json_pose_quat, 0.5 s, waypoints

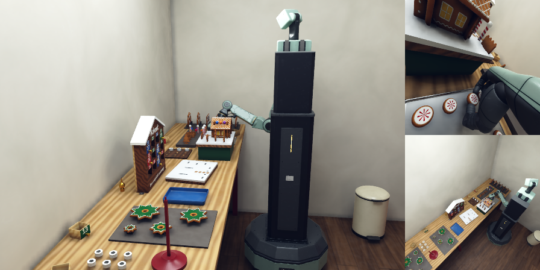R 93 509 875, 0 0 -100, -70 71 0, 16, tips 22 31 129, 23 81 130, 8 53 80, -13 50 71. Base. Camera -2311 158 1611, 94 18 -28, 18 -98 -2
{"arm": {"position": [0.093, 0.509, 0.875], "rotation": [0.003, -0.378, 0.926, 0.000], "gripper": 0.016, "thumb": [0.022, 0.031, 0.129], "index": [0.023, 0.081, 0.130], "middle": [0.008, 0.053, 0.080], "ring": [-0.013, 0.050, 0.071]}, "base": [0.000, 0.000, 0.000]}

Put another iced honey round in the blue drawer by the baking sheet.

{"arm": {"position": [0.249, 0.428, 0.926], "rotation": [0.002, -0.209, 0.978, 0.001], "gripper": 0.013, "thumb": [0.023, 0.033, 0.128], "index": [0.023, 0.078, 0.130], "middle": [0.008, 0.053, 0.081]}}
